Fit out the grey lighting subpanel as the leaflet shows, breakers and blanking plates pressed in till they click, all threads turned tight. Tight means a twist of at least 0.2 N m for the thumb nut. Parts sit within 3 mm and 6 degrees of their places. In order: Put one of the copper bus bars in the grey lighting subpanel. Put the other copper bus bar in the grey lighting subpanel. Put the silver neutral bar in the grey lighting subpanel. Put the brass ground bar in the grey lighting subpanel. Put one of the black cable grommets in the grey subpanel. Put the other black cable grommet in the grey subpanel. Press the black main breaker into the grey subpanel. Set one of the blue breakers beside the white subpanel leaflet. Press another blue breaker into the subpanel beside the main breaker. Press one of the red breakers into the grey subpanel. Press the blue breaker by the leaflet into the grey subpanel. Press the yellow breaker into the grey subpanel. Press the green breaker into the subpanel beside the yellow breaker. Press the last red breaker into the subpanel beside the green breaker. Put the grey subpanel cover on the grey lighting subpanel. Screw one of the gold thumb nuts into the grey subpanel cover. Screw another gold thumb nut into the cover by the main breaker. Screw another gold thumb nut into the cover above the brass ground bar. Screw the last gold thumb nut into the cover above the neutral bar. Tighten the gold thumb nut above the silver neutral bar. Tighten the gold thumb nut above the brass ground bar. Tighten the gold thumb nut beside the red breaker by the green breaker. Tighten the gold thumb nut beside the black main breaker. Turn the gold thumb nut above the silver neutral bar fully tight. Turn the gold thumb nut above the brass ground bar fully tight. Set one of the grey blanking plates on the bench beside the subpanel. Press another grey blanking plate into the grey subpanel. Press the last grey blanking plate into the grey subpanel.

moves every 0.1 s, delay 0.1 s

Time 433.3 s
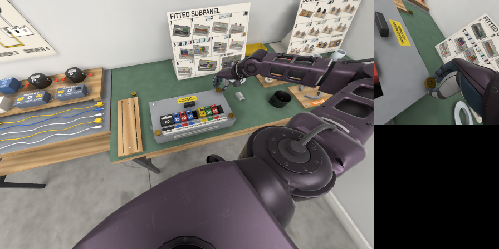C562 R535611358500600500430500572024t510520605i518557605m503556605r490557602l477558592e596548296

hold
Rt502502499
Rt502502499
hold
Rt501503499
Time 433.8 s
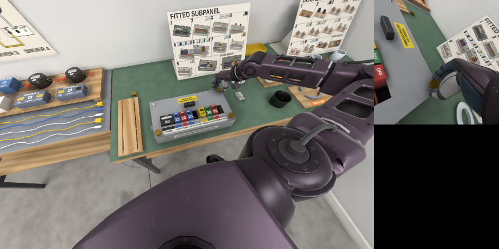C562 R534611357500600500430500572023t513521605i518557605m503556605r490557602l477558592e596548296

Rt501503500
R498500500
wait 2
Rt500499500i500504500m500504500r500504500l500504500
Rt500495500i500507500m500507500r500507500l500507500
hold
R499501500t500495499
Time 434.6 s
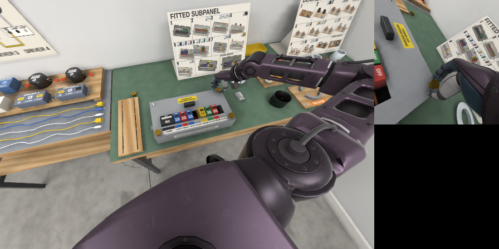C562 R534611357500600500430500572032t513518605i518562605m503562605r490562602l477564592e596548296

Rt500496499
Rt500496500
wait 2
R499499499
R498491499
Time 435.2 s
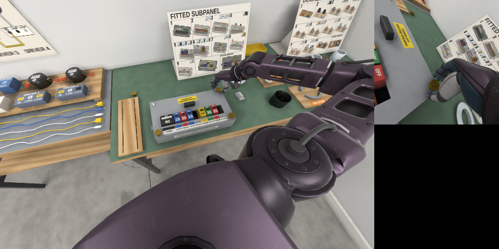C562 R534611357500600500430500572037t513514604i518564605m503563605r490564602l477565592e596548296

R495480500
R478480501501497500500t500501500
R458488502500494500500
R442498504500492500500
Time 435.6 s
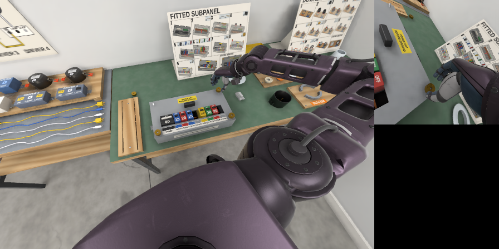C562 R529605358500600500429500570037t513514604i518564605m503563605r490564602l477565592e593548300

R436502505500492500500t500501500
R435504505500491500500e462506542
R435504504500491500500
R436503504501491500500
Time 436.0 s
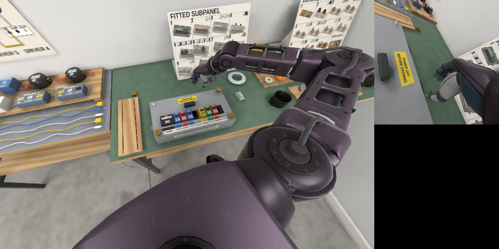C562 R504606360500600500421500561037t513514604i518564605m503563605r490564602l477565592e578551317

R436504503501492500500
R436504503500491500500
R435504504500491500500
R435504504501491501500e444505521
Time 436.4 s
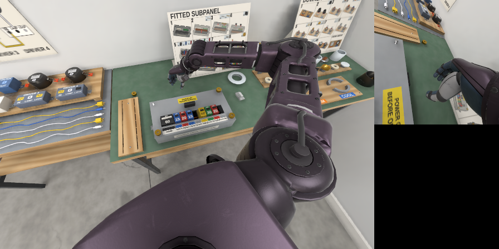C562 R479608362501600499414501551036t513515604i518564605m503563605r490564602l477565592e558554329

R436504503501492501500e444503516
R436503504501491501500
R437503504501491500500
R437504504501491500500
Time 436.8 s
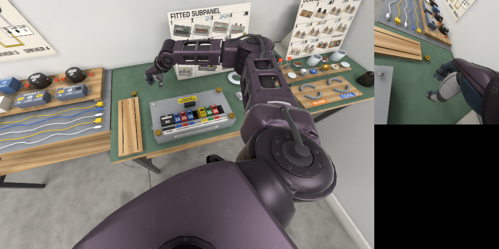C562 R453610364500600500408500540036t513515604i518564605m503563605r490564602l477565592e534556334

R437504503501492500500
R446510503501493501500
R458516502501495501500
R477520502501497501500
